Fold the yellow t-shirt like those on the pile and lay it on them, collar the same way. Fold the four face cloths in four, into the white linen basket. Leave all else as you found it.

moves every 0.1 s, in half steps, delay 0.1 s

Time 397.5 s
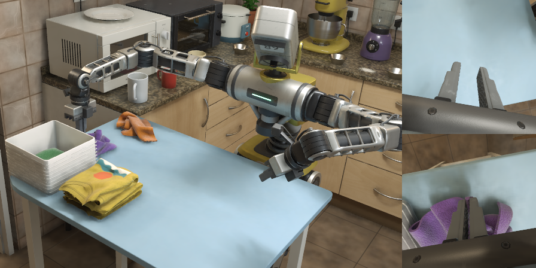C527 R402715665499600498554502584005e452654717 L551679550461575554582501558026e633645557

R521424496504482498500 L487502513503492505500
R526422493503476500500 L488502511503494505500
R531422494500472500500 L488502511503494505500
R533426491500470500500 L487502513503492505500
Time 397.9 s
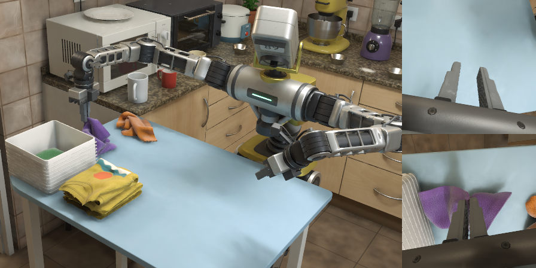C527 R407698663499600500542500591005e453651718 L548679552456572553579502562026e635646557

R533430488501470498500 L489502514503492505500
R532434485501470498500 L491502511503494505500
R532440482500468500500e503474493 L490502510503494505500
R529446480500466500500 L490502510505496504500e503496502
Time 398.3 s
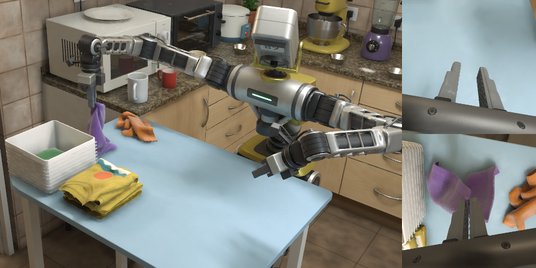C527 R414684661499600500521500598005e453648718 L546679555451569553575503566026e637648558

R529450480501464498500 L490500510505496504500e503496502
R527454478500462497500 L491500508502496504500
R529456477498462499500 L493502509502494504500
R530456478500462500500 L493502509502494504500
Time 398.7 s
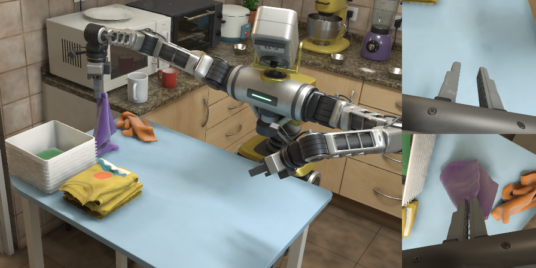C527 R419674657500600501498499600004e454643716 L544680557447567553573504568026e638648558

R530458478500462500500 L494502508503496502500
R530462478500462500500 L492500507502496504500
R530464478500462500500 L492500507502496504500
R532466477500462500500e505474484 L493502509502496504500
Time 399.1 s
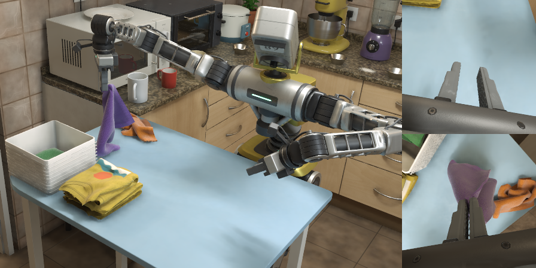C527 R426664652500600500467499595004e454639712 L542680558443564552570505571026e639648559

R532468477500462500500e508468486 L493502509503496502500
R532470477500462500500e508472486 L492502507503494502500
R530472478498462499500e508474486 L494502508503494502500
R530476478500462497500e510474485 L494502508502496504500
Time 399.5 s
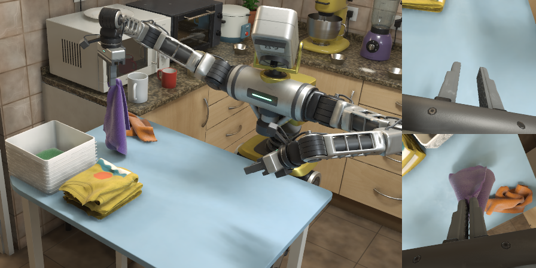C527 R433658647499600500443499582004e455633709 L540680560440562551567505574026e640649559

R532476477500462500500e508476483 L491500508503496505500
R531478474500462500500e507480482 L491500508503496505500
R531478474500462500500e509476482 L493500509502496504500
R531480474500462500500e512474482 L493500509503494502500
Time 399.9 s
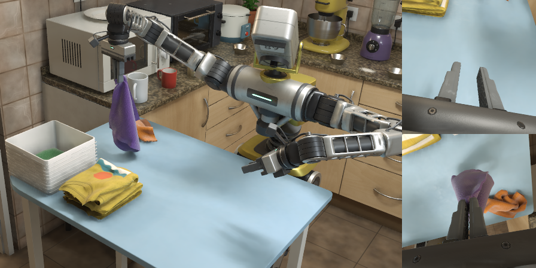C527 R439653642500600500422500563004e457628706 L539680562436559550565505576026e641650559

R532480472500462500500e512476479 L492502507503494502500
R531482471500462500500 L492502507502496504500
R529482470500462500500 L492502507502496504500
R531484471500464500500e509480476 L493500509502496504500
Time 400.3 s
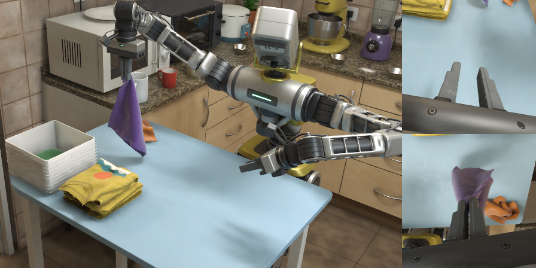C527 R446649636499600500408499539004e459623701 L537681564433556549562506578026e642651559

R531484471498464499500e515474478 L493500509503494502500
R530484473498462499500e513478477 L493502509503496502500
R528486471500462500500 L493502509502496504500
R528490471500462500500 L491500508502496504500
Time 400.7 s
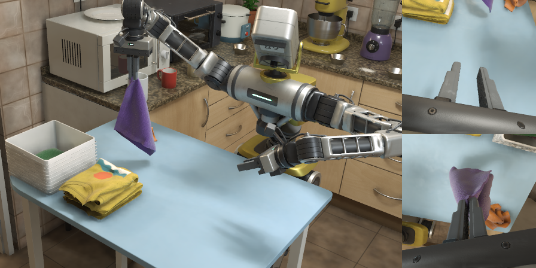C527 R453645630500600500401500513004e462619696 L535681566430554548559505580026e643651560

R527490473500462500500e512486476 L492500507502496504500
R526492474500462500500e516480480 L491500508505496504500
R526492474500462500500e515484478 L493500509505494504500
R527494476500462500500e509492476 L493502509502494504500
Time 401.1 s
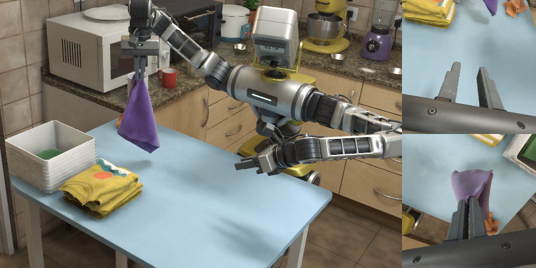C527 R457643624500600500401500489004e464616691 L534681567428551547557505582026e643652560

R527494476500462500500e506496477 L493502509502496504500
R526494474500462500500e504496475 L491502508502496504500
R526496474500462500500e507496475 L491500508502494504500
R524496476500462500500e513490477 L494502508503494502500
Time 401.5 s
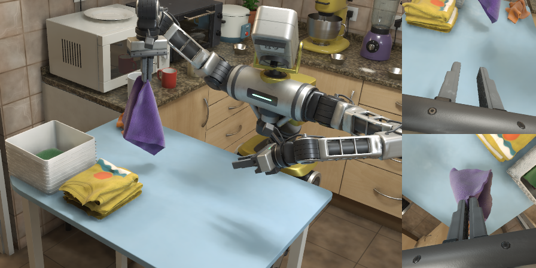C527 R464642618499600500409500459004e466614686 L532681569424548545553506584026e644652560

R524496476501462498500e516486480 L494500508505496504500
R524494476500464500500e515488478 L491500508503496505500
R523496475500464500500e510496478 L491502508502494504500
R523496478498462499500e507500475 L493502509502494504500
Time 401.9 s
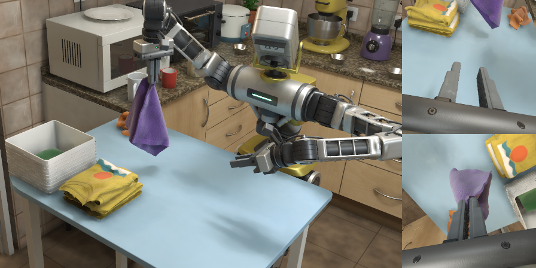C527 R469641613499600500423500436004e469612681 L530681571421544543550505587026e644653560

R523498478500462500500e506500477 L491500511502496504500
R522498479500462500500e506500477 L490500510503496502500
R519498479500462500500 L490502510503496502500
R518498481500462500500 L493502509503494505500
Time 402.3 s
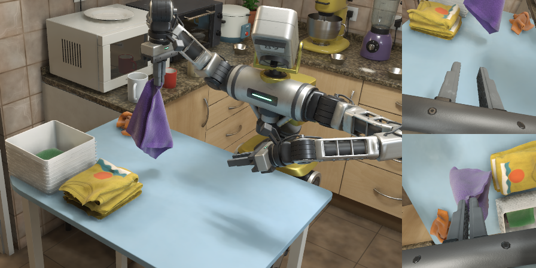C527 R474640608500600500443500417004e470612676 L528682573419542541547505588026e644653560

R517498483500462500500 L493500509503494505500
R515498484500462500500e511496486 L493500509502496504500
R514500486500462500500e516490490 L490502510502496504500
R513500487500462500500e512494489 L490502510503494502500
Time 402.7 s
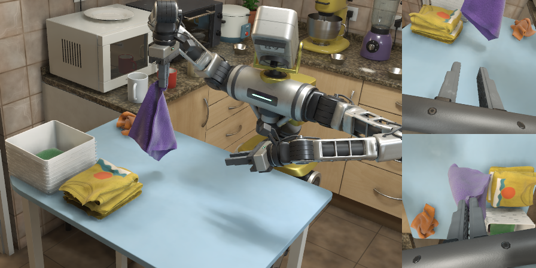C527 R477640605500600500468500405004e472612672 L526682575416538538543504590026e644654560

R513500487500462500500e506500487 L491500508505494504500
R513500487500462500500 L491500508503494505500
R513500487500462500500 L493502509503494505500
R512500489500462500500 L491502511502494504500
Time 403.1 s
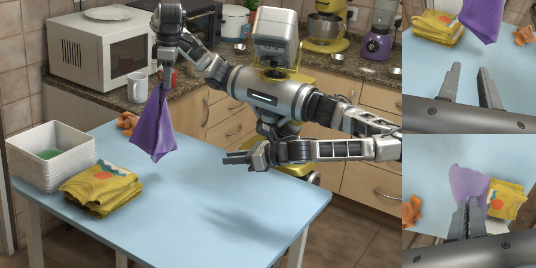C527 R480640602500600500495500400004e474611669 L524682577413535536539503592026e644655560

R510500488500462500500 L490502510502496504500
R509500489500462500500 L490500510503496505500
R510500490501462498500e510496490 L491500511505494504500
R510500490500462500500e515490494 L491500511503494502500
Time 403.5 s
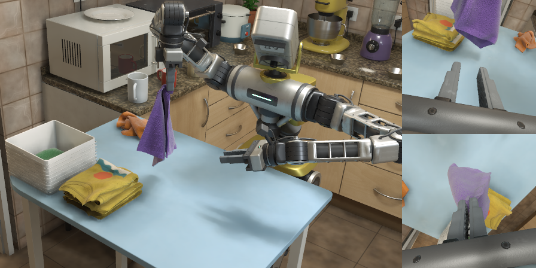C527 R482640600500600500523500403004e474613666 L522682579411531533536502593026e643655559

R510500490500462500500e511494493 L491500511502494504500
R507500491500462500500 L490502510503494505500
R506500492500462500500 L490502510503494505500
R505500494500462500500 L490502510502496504500
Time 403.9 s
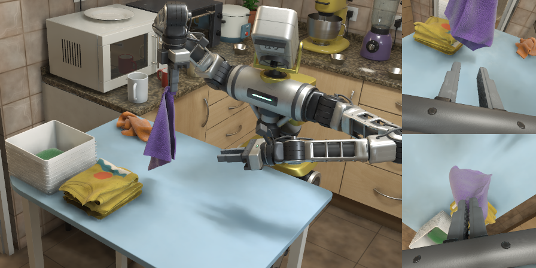C527 R484640598500600500545500411004e476612664 L521682581409528530532501595026e641655559

R505500497500464500500 L491500511502496504500
R505500497500470500500e504498495 L491502508503496502500
R502500497500480500500 L495502506503496502500
R501500498500490500500 L498500503
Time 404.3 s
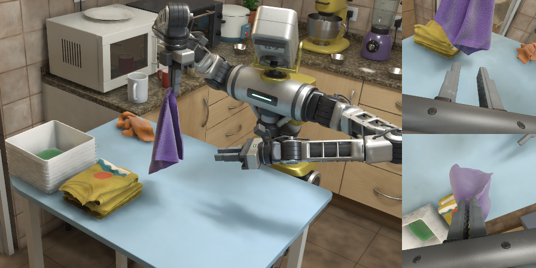C527 R485640597500600500568500426004e476612663 L518683583407525527528500596026e639654558

R500500500
R500500500500498500500
hold
hold
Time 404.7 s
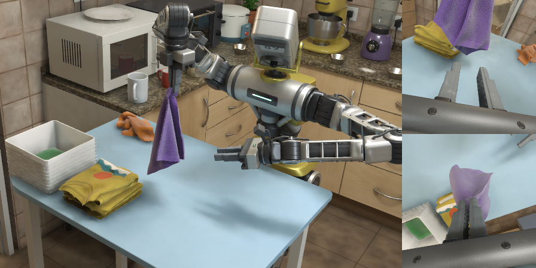C527 R485640597500600500570500428004e476612663 L518683584407524527528500596026e639654558

hold
hold
hold
hold
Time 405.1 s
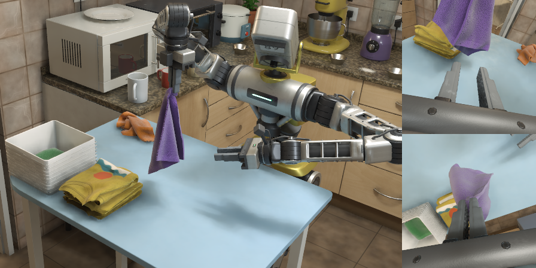C527 R485640597500600500570500428004e476612663 L518683584407524527528500596026e639654558

hold
hold
hold
hold
hold
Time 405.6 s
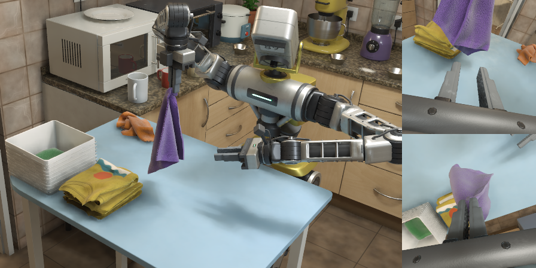C527 R485640597500600500569500428004e476612663 L518683584407524527528500596026e639654558

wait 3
L494500495500508500500
L489498488498516499500
L484498482498524499500
L478496480500530500500
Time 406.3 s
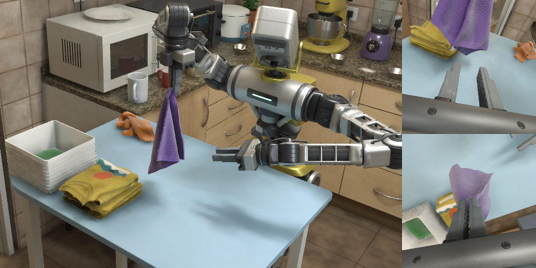C527 R485640597500600500569500428004e476612663 L517683582409525532533500594026e638658557

L472498478500534500500
L469496478500534500500
L466496478500534500500
L465498480500534500500
